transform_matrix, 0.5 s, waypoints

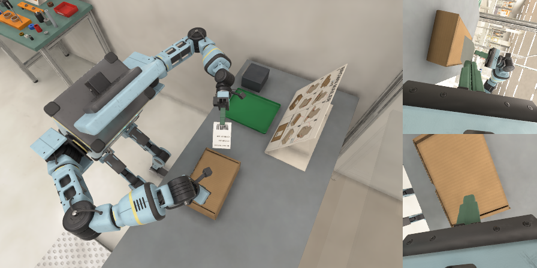R 594 -43 958, 2 39 -92, 100 -6 0, 0. L 511 240 989, 46 -84 -28, 10 -27 96, 0. Base. Camera 814 -254 1864, -34 39 -86, 82 56 -7
right matrix: 0.056 0.998 0.022 0.594 0.917 -0.060 0.393 -0.043 0.394 -0.002 -0.919 0.958; gripper: 0.000
left matrix: 0.880 0.099 0.465 0.511 0.473 -0.268 -0.839 0.240 0.042 0.958 -0.282 0.989; gripper: 0.000
base: 0.000 0.000 0.000

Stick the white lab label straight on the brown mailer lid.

right matrix: 0.052 0.998 0.020 0.594 0.917 -0.056 0.395 -0.043 0.395 -0.003 -0.919 0.958
left matrix: 0.980 0.024 0.198 0.562 0.199 -0.132 -0.971 0.140 0.003 0.991 -0.134 0.959
base: -0.001 0.000 0.000
